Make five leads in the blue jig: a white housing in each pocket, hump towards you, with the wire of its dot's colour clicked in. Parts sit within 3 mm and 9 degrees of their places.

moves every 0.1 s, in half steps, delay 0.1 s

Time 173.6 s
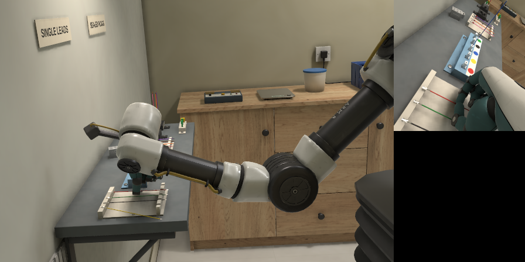C516 R463598479486599500501501600000t518540606i520551608m507543567r490540559l479539554e543583446

R487474517490440495500m500501498r500501499l500501499
R482476521491420493500
R480480522494408494500
R481482519499400498500
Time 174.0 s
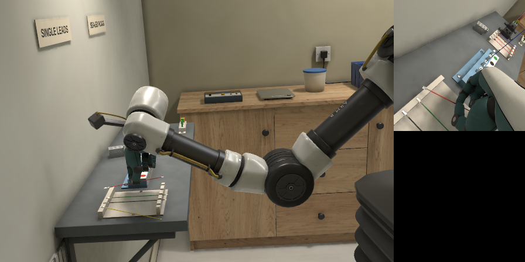C516 R460594482493599489459507591000t517540606i519551608m507544564r490541558l478541552e544583456

R484482516506400504500
R486482513513400508500
R489482512517402513500
R493480511521402518500
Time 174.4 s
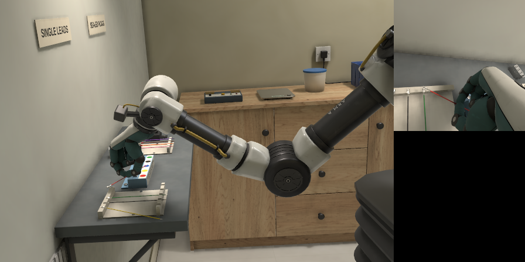C516 R456592486499600492411502545000t517540606i519551608m507544564r490541558l478541552e548584470

R498480511524404521500
R499480511528408526500
R501482510532410531500
R504482511534412537500
